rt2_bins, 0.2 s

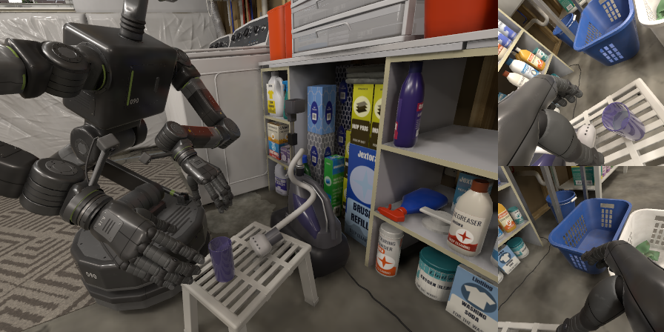R 531 -384 531, 40 58 -71, 82 -57 0, 96, tips 15 -12 123, 21 104 125, 4 106 126, -12 107 122, -28 103 103. L 446 -151 464, 15 0 -99, -93 33 -15, 88, tips 15 4 125, 21 -98 126, 4 -98 126, -12 -99 122, -27 -95 107. Camera 784 -664 802, -35 86 -36, 93 35 -9

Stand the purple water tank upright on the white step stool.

0 128 128 128 128 128 128 0 128 128 128 128 128 128 128 128 128 128 128 128 128 128 128 126 131 135 128 128 128 21 128 128 128 128 128 128 128 128 128 128 128 128 128 128 128
